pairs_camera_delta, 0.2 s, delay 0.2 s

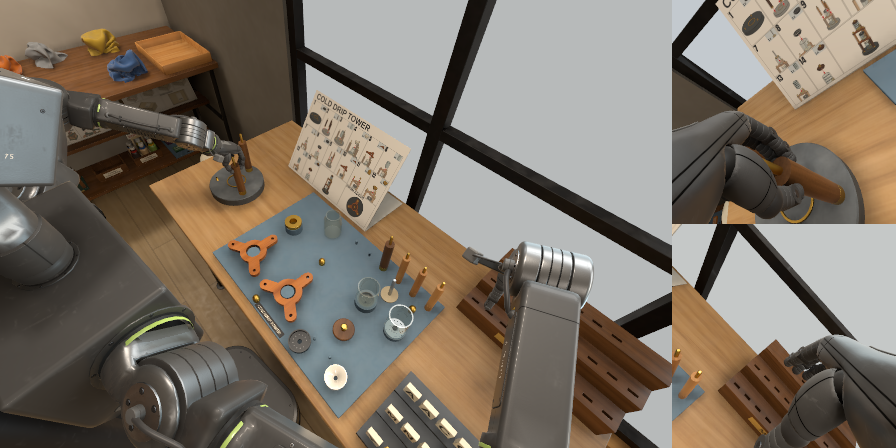R 290 106 545, -3 62 78, 65 -58 49, 81, tips 13 -10 103, 18 89 104, 3 90 105, -11 90 102, -24 88 86. L -321 -177 989, -5 63 78, -55 63 -55, 19, tips 12 -25 104, 20 -56 105, 5 -56 105, -8 -34 50, -18 -33 45. Base. Camera 820, 3 -62 -78

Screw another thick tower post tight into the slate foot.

R: position x=+1 y=+1 z=+0 rotation rx=+0.1 ry=-0.1 rz=+0.1 | L: position x=-2 y=-1 z=+1 rotation rx=-2.0 ry=+30.2 rz=+37.6 grip=-15 thumb thumb_x=+3 thumb_y=-16 thumb_z=-6 index index_x=-1 index_y=+11 index_z=-3 middle middle_x=+0 middle_y=+9 middle_z=-3 ring ring_x=+0 ring_y=-1 ring_z=-2 little little_x=+0 little_y=-1 little_z=-1 | base forward=+0 left=+0 turn_left=+0.0
